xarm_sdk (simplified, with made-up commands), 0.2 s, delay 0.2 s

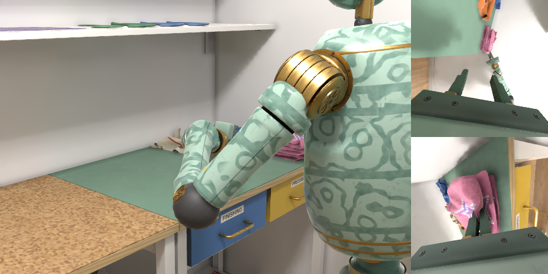R 467 -529 860, 77 -1 -64, -64 -1 -77, 4. L 427 -38 944, 9 -94 -33, 0 -33 94, 51. Base. Camera -367 1055 1312, 63 -74 -24, -76 -64 0
right.set_servo_cartesian([466.7, -528.8, 860.0, -129.6, -0.8, -90.3])
right.set_gripper_position(30)
left.set_servo_cartesian([427.1, -38.1, 944.2, 109.4, -1.7, 4.8])
left.set_gripper_position(395)
base.move(0.0, 0.0, 0.0)

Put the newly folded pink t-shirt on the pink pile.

right.set_servo_cartesian([471.8, -528.9, 866.2, -131.6, -0.6, -90.3])
right.set_gripper_position(247)
base.move(0.2, 0.0, 0.0)
